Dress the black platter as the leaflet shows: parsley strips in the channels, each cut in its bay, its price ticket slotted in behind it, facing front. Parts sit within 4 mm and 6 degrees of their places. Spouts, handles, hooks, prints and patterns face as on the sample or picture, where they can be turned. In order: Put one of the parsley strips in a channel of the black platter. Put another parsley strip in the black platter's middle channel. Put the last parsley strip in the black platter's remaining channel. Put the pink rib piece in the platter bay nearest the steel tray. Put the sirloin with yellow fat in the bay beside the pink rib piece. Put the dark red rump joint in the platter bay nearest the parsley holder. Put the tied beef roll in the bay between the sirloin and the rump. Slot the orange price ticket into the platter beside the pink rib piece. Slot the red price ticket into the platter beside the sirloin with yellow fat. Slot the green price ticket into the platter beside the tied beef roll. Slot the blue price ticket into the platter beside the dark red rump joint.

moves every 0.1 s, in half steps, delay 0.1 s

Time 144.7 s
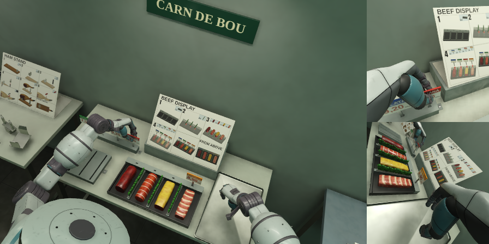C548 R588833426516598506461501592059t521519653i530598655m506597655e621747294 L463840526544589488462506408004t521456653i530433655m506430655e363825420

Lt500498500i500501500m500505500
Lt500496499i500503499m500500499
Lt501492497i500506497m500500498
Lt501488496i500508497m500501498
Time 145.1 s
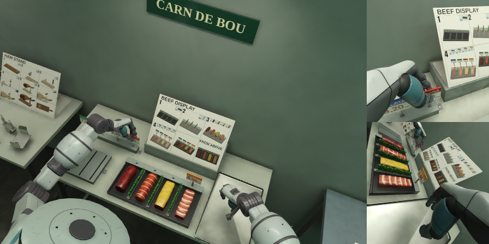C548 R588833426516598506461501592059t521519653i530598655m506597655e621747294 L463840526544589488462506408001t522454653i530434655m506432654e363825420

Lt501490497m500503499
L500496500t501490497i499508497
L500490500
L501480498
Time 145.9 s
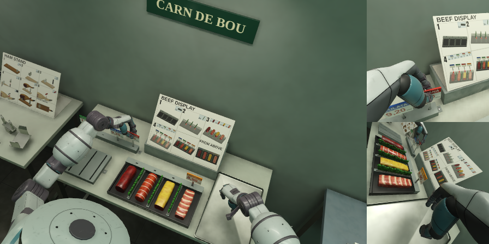C548 R588833426516598506461501592059t521519653i530598655m506597655e621747294 L463832524544589488462506408000t521454653i530435654m505433654e361823422

L506472454
L529480448
L554486446
L575492446
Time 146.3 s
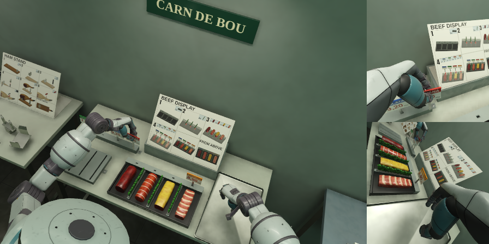C548 R587833426516598506461501592059t521519653i530598655m506597655e621747294 L468827514544589488462507408000t521454653i530435654m505433654e360825419

L589494447
L595496447
L595496447498500499500
L595496447
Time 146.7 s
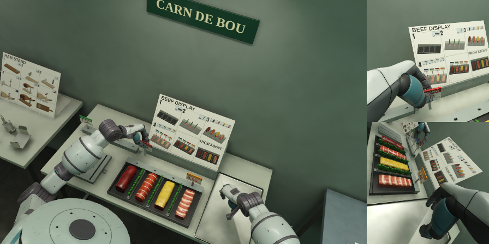C548 R588833426516598506461501592059t521519653i530598655m506597655e621747294 L487826502544589488462506408000t521454653i530435654m505433654e370829420

L595494447
L593496446
L589498445e559514503
L583502446
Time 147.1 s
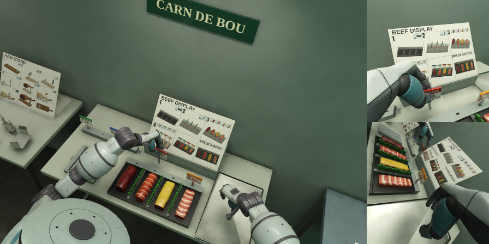C548 R588833426516598506461501592059t521519653i530598655m506597655e621747294 L506825491544589487462506408000t521454653i530435654m505433654e384833421

L570506446
L558510447
L547512448
L537512456
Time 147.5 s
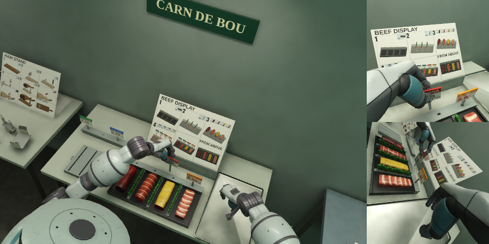C548 R588833426516598506461501592059t521519653i530598655m506597655e621747294 L519827480544589487462506408000t521454653i530435654m505433654e393837419

L523510469
L513504483
hold
L500502500
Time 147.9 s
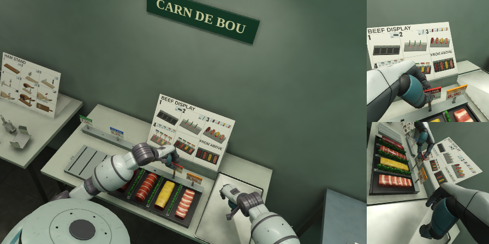C548 R588833426516598506461501592059t521519653i530598655m506597655e621747294 L522828475544589487462506408000t521454653i530435654m505433654e395839417

hold
hold
L500502500500498500500
L500504500500494500500
L498510499501490502500
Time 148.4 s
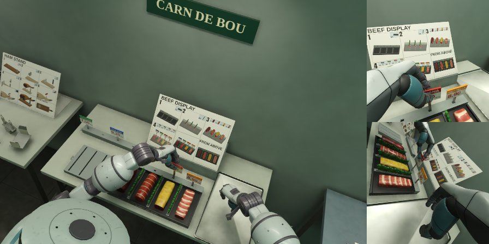C548 R588833426516598506461501592059t521519653i530598655m506597655e621747294 L522829475545589488463506407000t521454653i530435654m505433654e395839416

L498514501501490502500
L499516502
L500518500500496500500
L500520500
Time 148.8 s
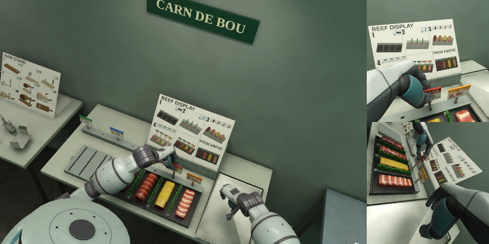C548 R588833426516598506461501592059t521519653i530598655m506597655e621747294 L522832476544589491468506405000t521454653i530435654m505433654e395841414

L500520500
L500518500
L500518500
L500514500
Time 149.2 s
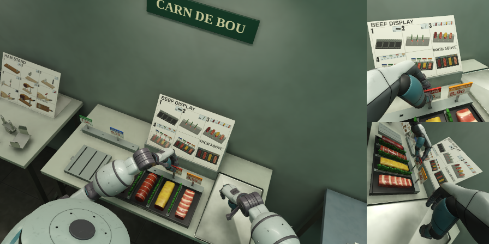C548 R588833426516598506461501592059t521519653i530598655m506597655e621747294 L522836475544589491469506405000t521454653i530435654m505433654e395842413

L500510500
hold
hold
hold
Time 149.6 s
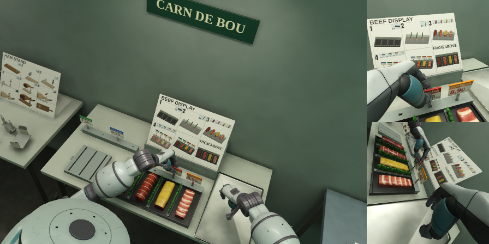C548 R588833426516598506461501592059t521519653i530598655m506597655e621747294 L522837475544589491469506405000t522454653i530435654m505433654e394842412

Lt501495499i500504499m500501500
L500504500t499500500i500501500m500501500
Lt500501500i500499500m500499500
L500502500
L502496501t500500499i500499500m500498500
L502492501t500501500i500498500
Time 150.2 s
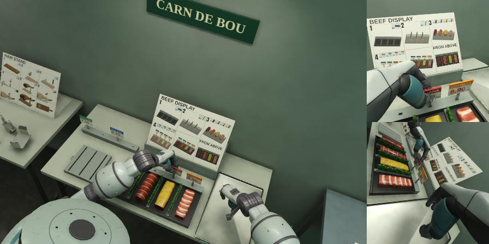C548 R588833426516598506461501592059t521519653i530598655m506597655e621747294 L522838475544589491469506405003t521456653i530433655m505432654e395843412

L500484500t500505500i500494500m500495500
L498476501t500509500i500489500m500491500e498488514
L492464506t500507500i500490500m500491500
L482456512
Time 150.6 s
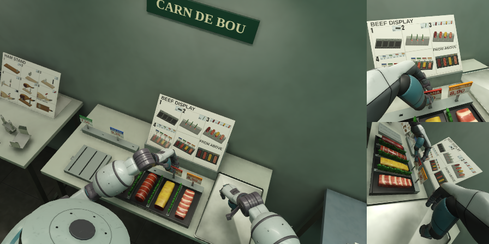C548 R588833426516598506461501592059t521519653i530598655m506597655e621747294 L522834476544589491469506405017t521462653i530425655m505424654e395840414

L461462523500502500500t500500501
L441474534
L421486547498502499500t500499500
L409494554
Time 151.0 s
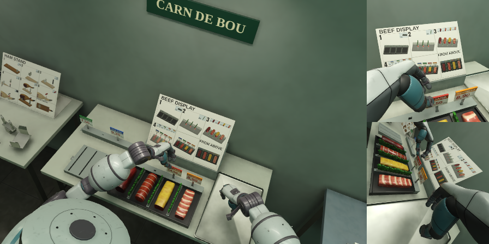C548 R588833426516598506461501592059t521519653i530598655m506597655e621747294 L513827481544589491468506405022t521463654i530421655m505421655e387837417

L404500557
L404502557500502500500
L405500559
L403502559
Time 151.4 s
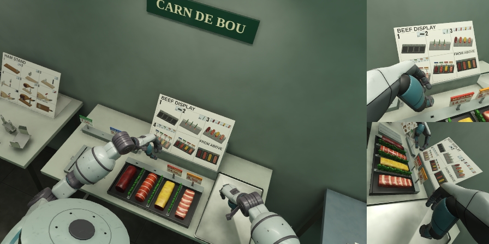C548 R588833426516598506461501592059t521519653i530598655m506597655e621747294 L493827493544589490467506406022t521463653i530421655m505421655e372832418

L404502557e432470500
L404500557500502500500e436468499
L404498557e442470499
L406500558
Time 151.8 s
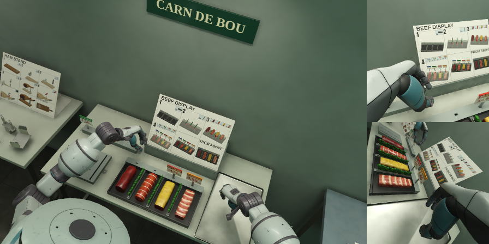C548 R588833426516598506461500592059t521519653i530598655m506597655e621747294 L473827506544589489466506406022t521463653i530421655m505421655e358826417

L404504557
L403500559500502500500
L404500557
L406502558
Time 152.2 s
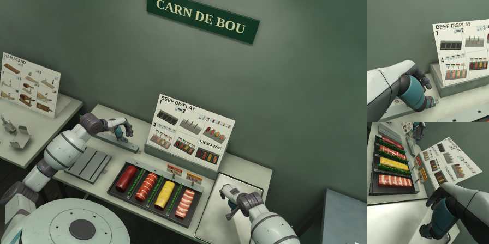C548 R588833426516598506461500592059t521519653i530598655m506597655e621747294 L453827518544589489465506407022t521463653i530421655m505421655e349820417

L404500557500500500500
L404500557
L404500557
L406502558500502500500
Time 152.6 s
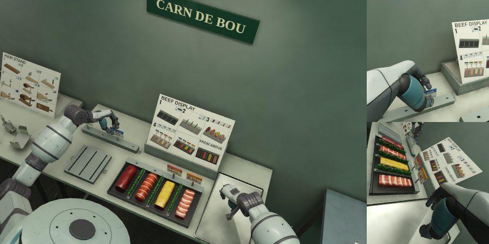C548 R588833426516598506461501592059t521519653i530598655m506597655e621747294 L433827530545589488464506407022t521463653i530421655m505421655e344815418

L404502557
L406500558
L406502558
L406500558501502502500
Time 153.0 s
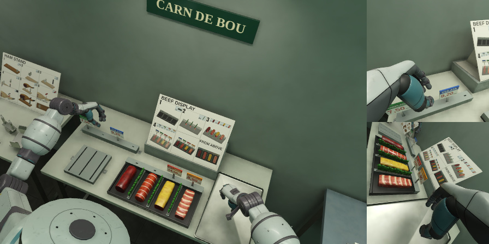C548 R588833426516598506461501592059t521519653i530598655m506597655e621747294 L413827543545588487463505407022t521463653i530421655m505421655e343809422

L416506550
L431514541
L453528529
L471536517
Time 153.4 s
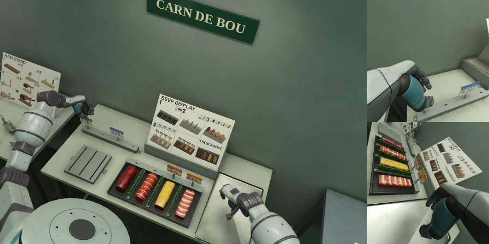C548 R588833426516598506461501592059t521519653i530598655m506597655e621747294 L397829553544589487462506408022t521463653i530421655m505421655e346805427

L488542507
L495542503
L500534500
L501524498500500500500
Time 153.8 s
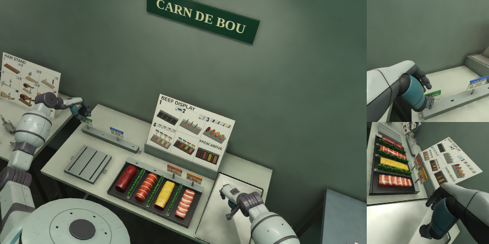C548 R588833426516598506461501592059t521519653i530598655m506597655e621747294 L394838555544589487462506408022t521463653i530421655m505421655e347807427

L502510501
hold
hold
hold
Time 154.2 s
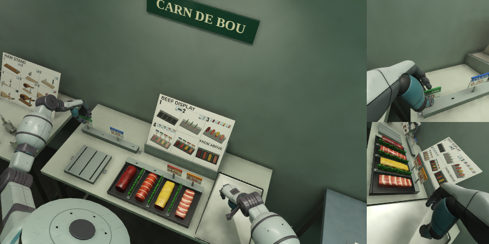C548 R588833426516598506461501592059t521519653i530598655m506597655e621747294 L394840555544589487462506408022t521463653i530421655m505421655e348807427

hold
Lt500498500i500503500m500503500
Lt500495500i500505500m500505500
Li500505500m500505500
Lt500496500i500506500m500505500
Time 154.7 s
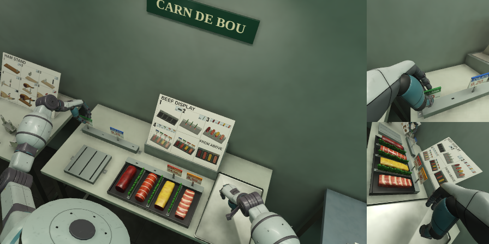C548 R588833426516598506461501592059t521519653i530598655m506597655e621747294 L394840555544589487462506408014t521459653i530425655m505425655e348807427

Lt500496500i500506500m500505500
Lt500496500i500506500m500505500
Lt500496500i500506500m500506500
Lt500496500i500505500m500506500
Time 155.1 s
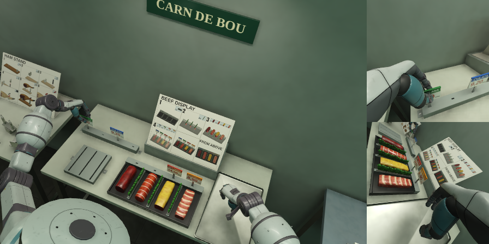C548 R588833426516598506461501592059t521519653i530598655m506597655e621747294 L394840555544589487462506408003t522455653i530432655m505431655e348807427

L500498500t500499499i499502499m501501499
L500494500t500495498i499504498m501500499
L501484498t501490496i499506497m501501498
L499470498t501488496i500507497m500503498
